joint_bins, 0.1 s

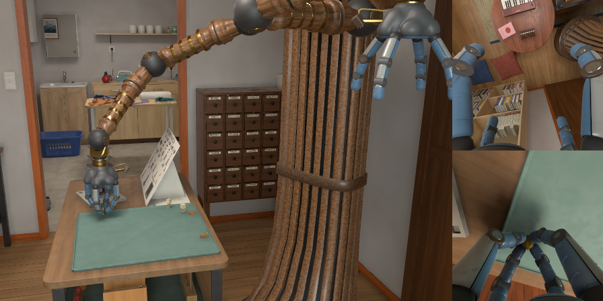R joints 64 69 -125 70 79 -51 -20, 605 -533 44, 0 0 -100, 79 61 0, 17, tips 0 -17 179, 18 0 179, 0 19 179, -18 0 179. L joints -15 89 74 118 -97 -105 -13, 473 564 607, 0 0 -100, 0 -100 0, 195, tips 0 110 179, 110 0 179, 0 -110 179, -110 0 179. Torso joints 599. Base. Camera 1467 984 721, -69 -67 -25, -70 72 1

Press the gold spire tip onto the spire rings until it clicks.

130 131 129 133 128 126 130 1 128 128 128 128 128 128 128 128 128 128 128 128 128 128 128 128 128 128 128 255 128 128 128 128 128 128 128 128 128 128 128 128 128 128 128 128
